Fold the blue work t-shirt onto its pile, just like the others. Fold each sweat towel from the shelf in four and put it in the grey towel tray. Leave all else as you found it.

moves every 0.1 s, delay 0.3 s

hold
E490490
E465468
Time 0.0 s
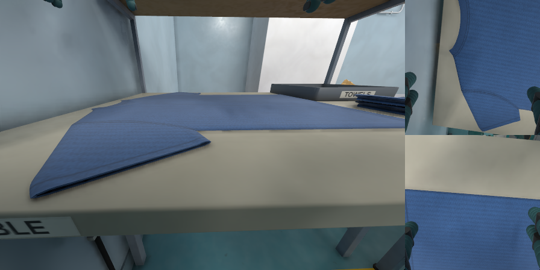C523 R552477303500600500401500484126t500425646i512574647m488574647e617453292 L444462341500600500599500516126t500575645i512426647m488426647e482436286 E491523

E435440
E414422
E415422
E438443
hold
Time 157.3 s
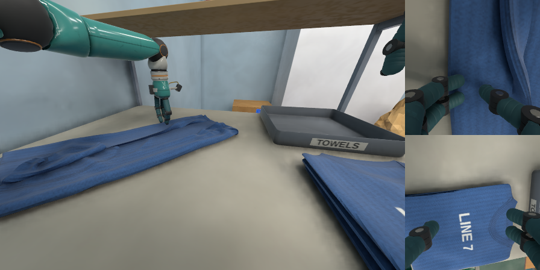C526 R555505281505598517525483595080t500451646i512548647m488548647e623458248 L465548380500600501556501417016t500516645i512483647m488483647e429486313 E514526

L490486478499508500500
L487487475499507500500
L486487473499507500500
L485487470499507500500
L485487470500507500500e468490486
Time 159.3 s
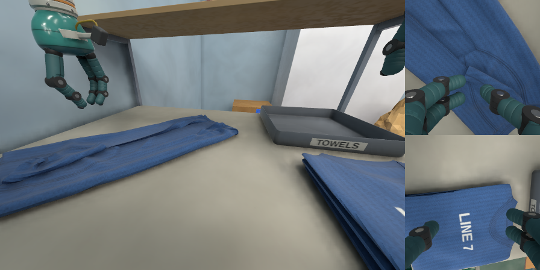C526 R555505282505598517525483595080t500451646i512548647m488548647e623459248 L436519326499600501480500402016t500517645i512484647m488484646e375462281 E514526

L500500500499500500500
hold
hold
B499500500
B491500500
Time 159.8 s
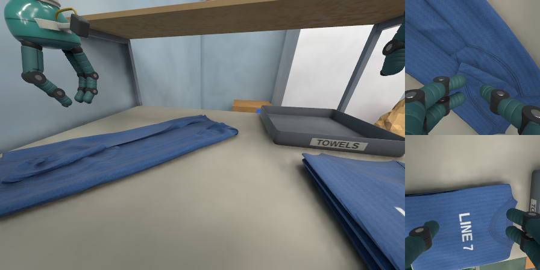C526 R555505282505598517525483595080t500451646i512548647m488548647e623458248 L434518324499600500475500403016t500517645i512484647m488484646e375460279 E514526

B476500500
B461500500
B450500500
B448500500
B453500501
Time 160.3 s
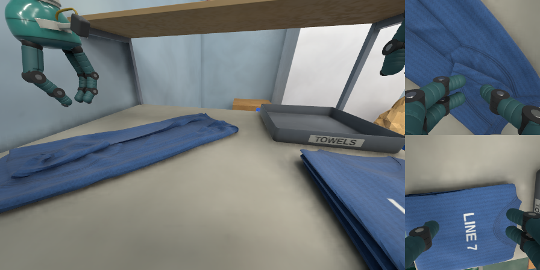C527 R555498274504599516523483596080t500451646i512548647m488548647e623452241 L433511314499600500477499403016t500517645i512484647m488484646e374454268 E514526

B465500501
B481500500
hold
L501502504
hold
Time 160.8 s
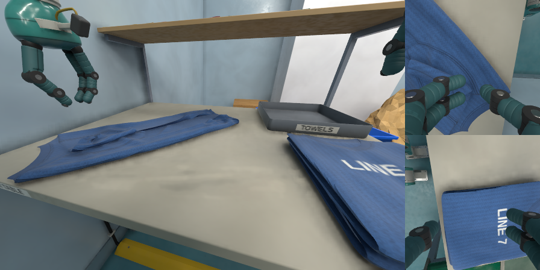C526 R552498284504598517523482596080t500451646i512548647m488548647e621452253 L431511324499600501477500403016t500517645i512484647m488484646e372454279 E514526

hold
hold
hold
hold
hold
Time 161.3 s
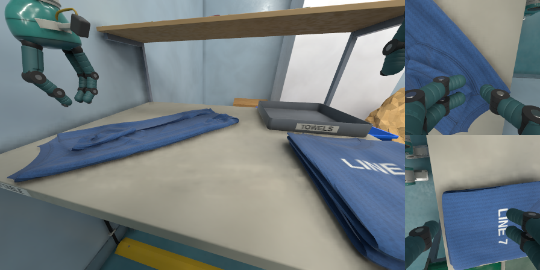C526 R553498285504598517523482596080t500451646i512548647m488548647e621452253 L431511325499600500477500403016t500517645i512484647m488484646e372453280 E514526

hold
L498505499500504500500
L497512499500508500500
L495518499500512500500
L494522499500515500500
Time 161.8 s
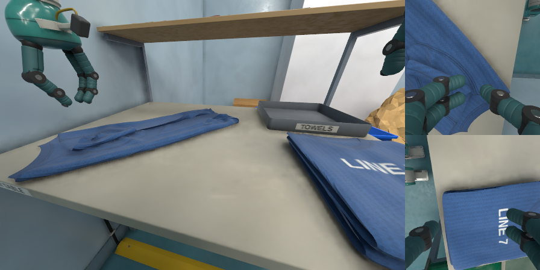C526 R553498285504598517523483596080t500451646i512548647m488548647e621452253 L431513325499600500473500404016t500517645i512484647m488484646e372454280 E514526

L493524499500516500500
L493524499500516500500
L493525499500517500500
L494525499500517500500
L494524499500516500500
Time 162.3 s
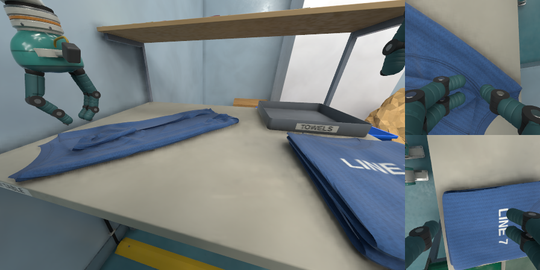C526 R553498285504598517523483596080t500451646i512548647m488548647e621452253 L428523325499600500450500413016t500517645i512484647m488484646e370455278 E514526

L493524499500516500500
L493525499500517500500
L494524499500516500500
L495519499500513500500
L496514499500510500500
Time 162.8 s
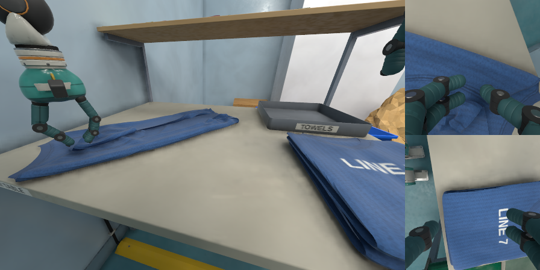C526 R553498285504598517523483596080t500451646i512548647m488548647e621452253 L424537324500600500425500433016t500517645i512484647m488484646e369459277 E514526

L498507499
hold
L500500500500500500500
hold
hold
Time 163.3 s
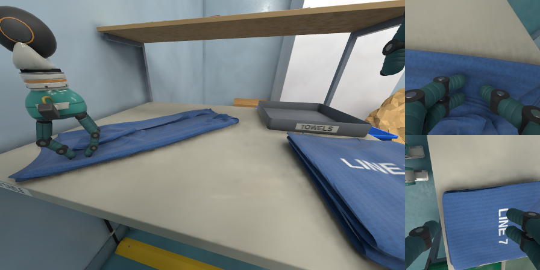C526 R553498285504598517523483596080t500451646i512548647m488548647e621452253 L422543324500600500416500445016t500517645i512484647m488484646e369461277 E514526

hold
L500501500
L500502500
L500503500
hold
L500502500
L500502500
L500502500
L500502500
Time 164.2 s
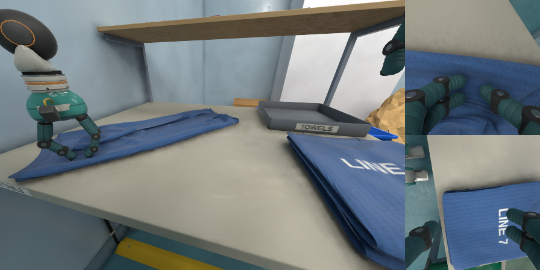C526 R553498285504598517523483596080t500451646i512548647m488548647e621452253 L422544324500600500416500445016t500517645i512484647m488484646e369462277 E514526

L500502500
L500502500
L500502500
L500502500
L500502500
